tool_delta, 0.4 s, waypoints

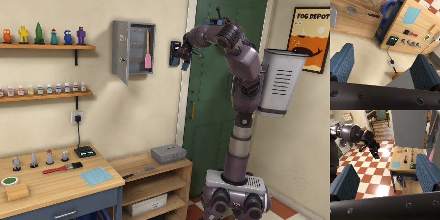R 348 -39 2171, -65 4 -76, -76 1 65, 94. L 108 241 1713, -28 94 -19, -60 -33 -73, 94. Camera 1043, 2 29 96, 100 -7 0

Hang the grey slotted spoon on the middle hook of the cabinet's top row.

R500501500500500500500 L451477644497480512500
